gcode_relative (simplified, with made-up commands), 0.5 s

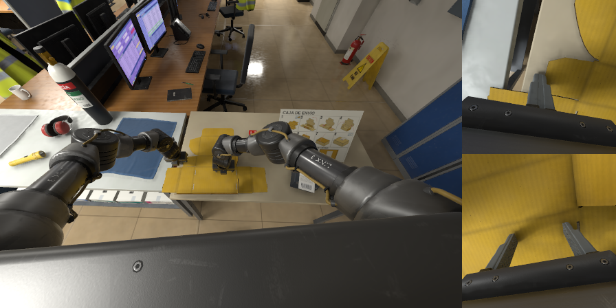R 522 1 16, 21 -2 -98, -8 -100 0, 80. L 594 250 14, 21 -1 -98, -7 -100 -1, 0. Base. Head -4 57. Camera 116 -5 813, 54 -4 -84, -8 -100 0

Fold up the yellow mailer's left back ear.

T1 G91 G1 X0.0 Y0.0 Z0.0 A0.0 B0.0 C0.0 S80.5
T2 G91 G1 X-1.2 Y-5.8 Z26.4 A-8.1 B0.7 C-0.2 S0.0
